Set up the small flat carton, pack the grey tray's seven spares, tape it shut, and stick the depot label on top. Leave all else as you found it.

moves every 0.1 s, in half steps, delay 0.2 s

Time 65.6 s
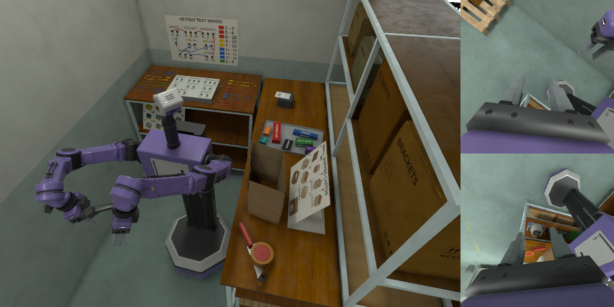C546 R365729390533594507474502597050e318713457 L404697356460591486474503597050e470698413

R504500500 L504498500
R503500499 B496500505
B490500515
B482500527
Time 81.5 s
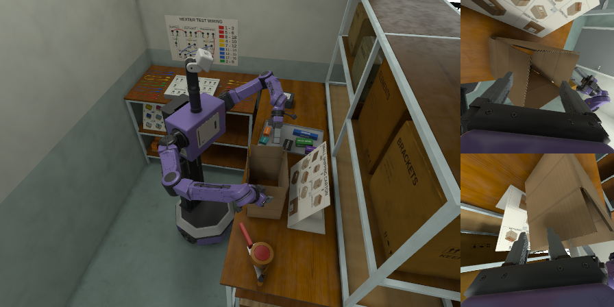C546 R539750429554571545435501576040e435734436 L557739504492573433492432427094e556717623

R512502564499466502500 L496504444504496500500
R511504559497460501500 L495506441512498498500
R511508555497456503500 L494510439520498498500
R511512555496454505500 L493516436528500497500
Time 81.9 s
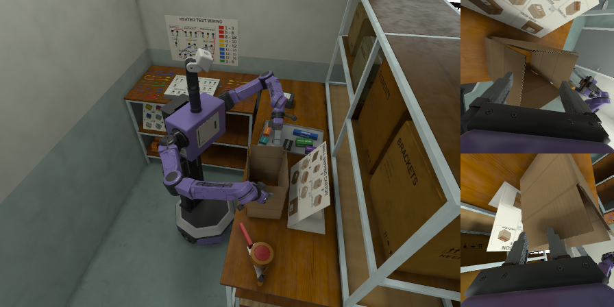C546 R539750434550571550429501570040e437733436 L557739499493574433492432427094e557715618

R512520558493454506500 L491528431535500495500
R513530560491456507500 L491540424541500496500e476476365
R511542559489462506500 L493554425544500495500
R510552557487470505500e532516512 L493566425545500496500
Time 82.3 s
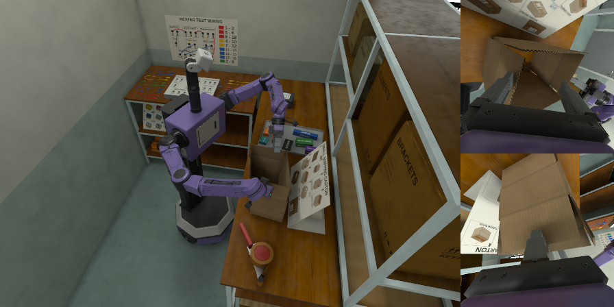C546 R541751443536573559414500552000e446732440 L556741490494582443492443418094e556710604

R508558547486482507500 L494574434546500494500
R506560537486490507500 L494584443544498493500
R504556526489496506500 L497588453543498492500
R503550514489498504500 L500588465540498493500
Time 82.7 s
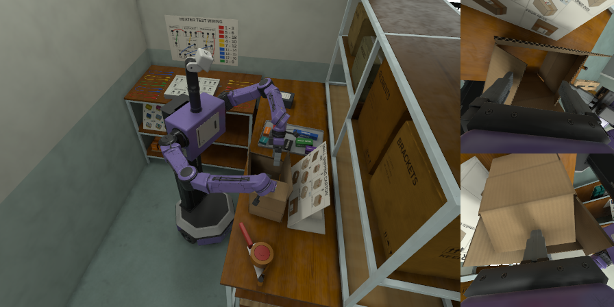C546 R543757451523577559407501536000e452734442 L555750479495594465491465407094e550708581

R503548508491500505500 L502584475535500495500
R506546502 L502580481529500498500
R506544501 L505574485523500497500
R509534495498502504500 L507570488516500498500
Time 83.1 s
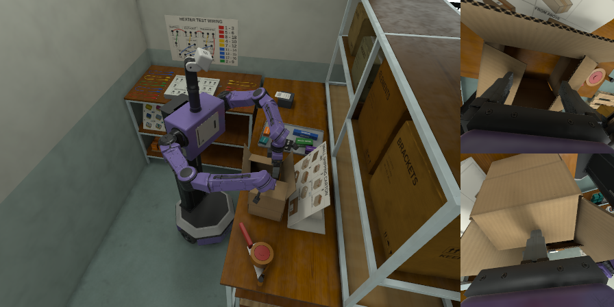C546 R542761455521581555406502534000e451735442 L553760474499599488490488401094e541712562

R510494482501508503500 L510566487510500498500
R515510491502500501500 L516510489501500503500
hold
L515510491
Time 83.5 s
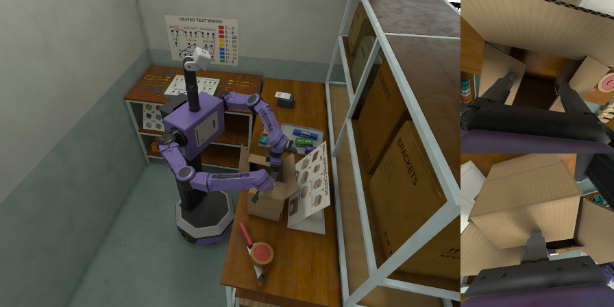C546 R541762455521582553406502535000e451735442 L552762474500600499490499401092e536716554

hold
R500510496 L500512496501496498500
hold
L504508495
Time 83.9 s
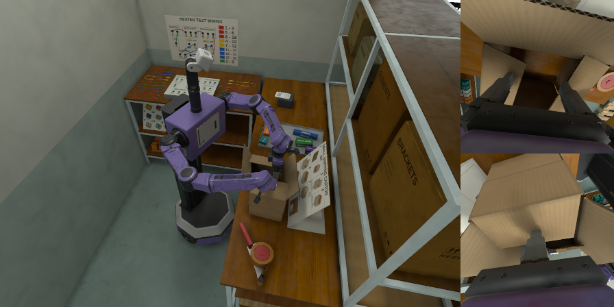C546 R543762455521581554406502534000e451735442 L554762473498600498488498401094e536715555

L506506496503496499500
L505502493503496497500
L504502491
L504504486503496497500
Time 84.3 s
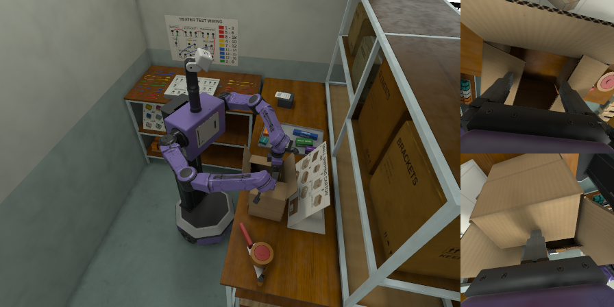C546 R542762454521581554406502534000e451734442 L553762473499600498488498401094e536715555

R503510499 L503508484
R503506499 L501510483
R503500497 L500512485
R501486492
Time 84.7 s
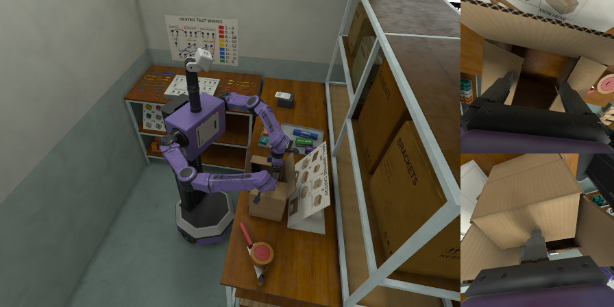C546 R542762454521582554406502534000e451734442 L554761472501600501489501401094e533716552

R497466486
R491438476 L503512493
R486422472
R490434478
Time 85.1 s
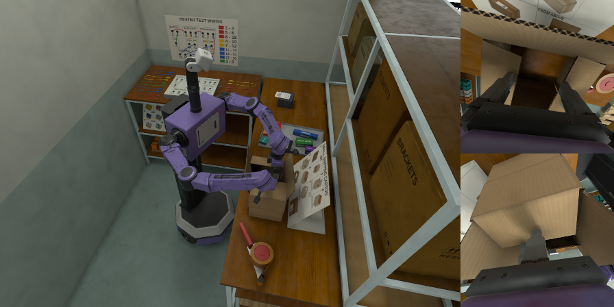C546 R542761454521582554406501534000e451733442 L553761471501600500489500401094e532717551

hold
R499486493
hold
hold
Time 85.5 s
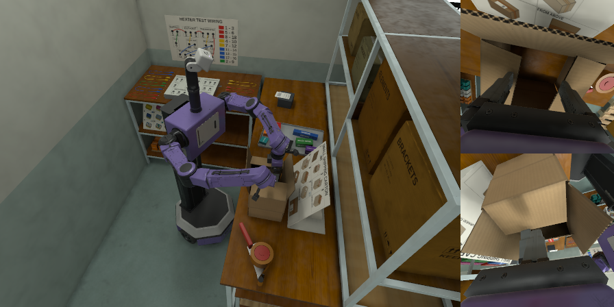C546 R540750451521581554406502534000e452728443 L553761471501600500489500401094e532717550

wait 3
R504504495
R505504493
hold
hold
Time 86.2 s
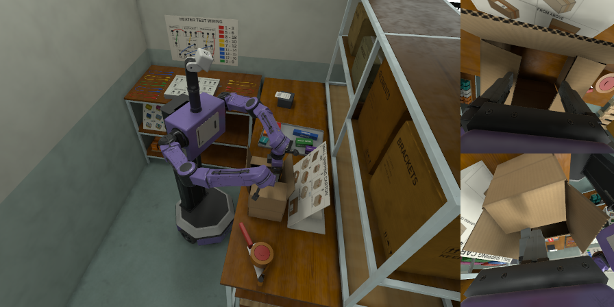C546 R540750450521581554406502534000e452728444 L553761471501600500489500401094e532717551

hold
R502500496500502500500
R501486492503510499500 L503512497500502500500
R497470488505522498500e473498486 L503512499500504500500
R484456491507536494500 L504512500500510500500
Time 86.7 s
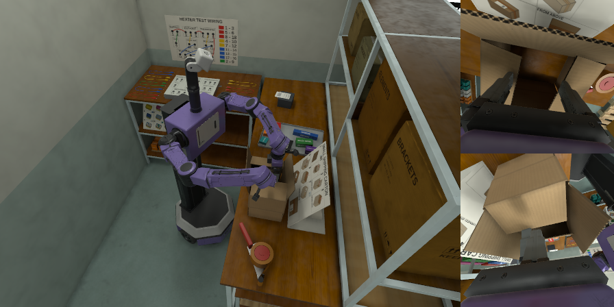C546 R541750450521581554406502534000e452728444 L553761471501600500489500401094e532717551

R465452500509544493500 L504510502503514499500
R435460520509550493500 L505510504503520499500
R408472541512552492500 L502508505503522499500
R388482556512552492500e320522468 L501506507500520500500
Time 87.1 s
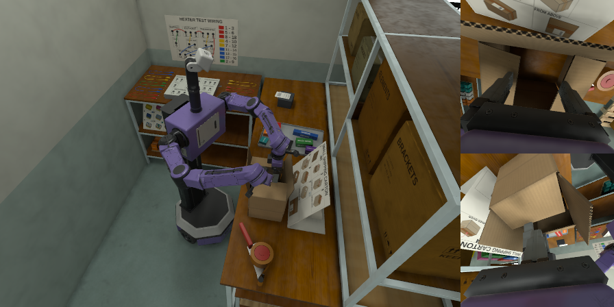C546 R538744449533579552414502551000e445727440 L554762470500600500484500401094e533717551

R379488563512552492500e317526484 L502506505500518500500
R375488566512552492500e327526501 L502504505
R380496566512550492500e336528516
R406526566511542494500e366530523
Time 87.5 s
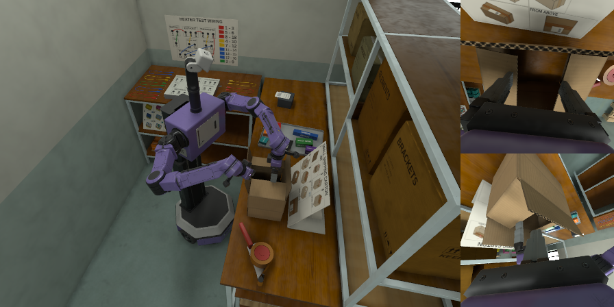C546 R521740456550574544432502573000e419729434 L554762471501600500474500403094e534717552

R439560565508530497500e402532521
R475580557505518498500e446528514
R498578545
R506554527
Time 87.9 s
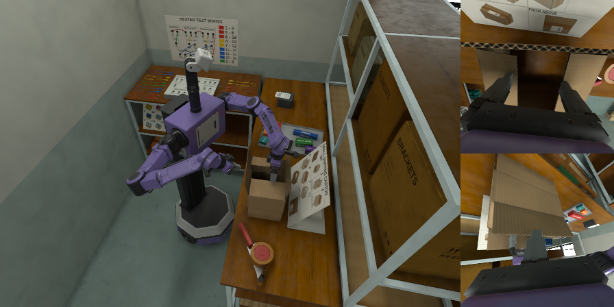C546 R507744466562570535450501587000e396734437 L553762471501600500473500404094e534716552

hold
hold
hold
R502502501
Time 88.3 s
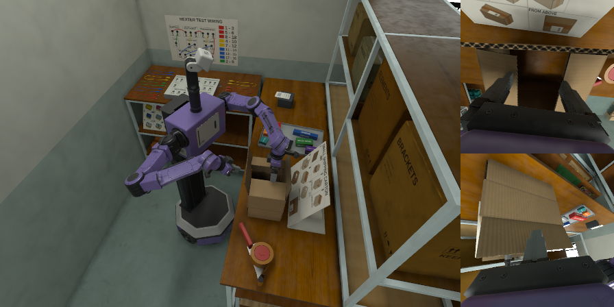C546 R507752471563570534452500588000e393736438 L554762471501600500473500404094e534716552

hold
L504504502500502500500
L504506502500506500500
L503508503500510500500
L505512504500512500500
L505516504500512500500
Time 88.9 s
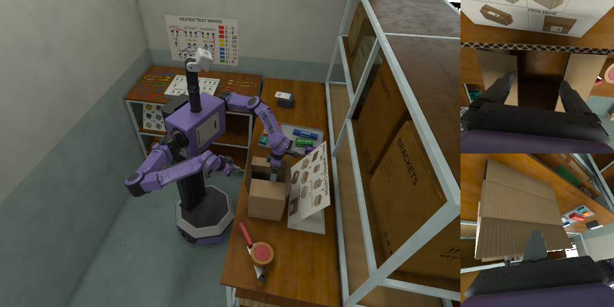C546 R507753471563570534452500588000e393737438 L554762471501600500471500404094e534716552

L503520503
L503522503
L503522503
L504522502
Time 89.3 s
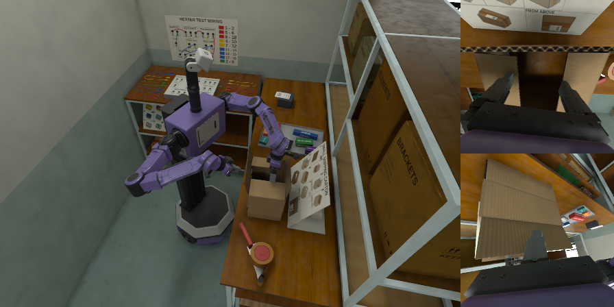C546 R507753471563570534452500588000e393737438 L554764471501600500466500406094e535716553

L502522501
L502524501
L502524501
L502524501
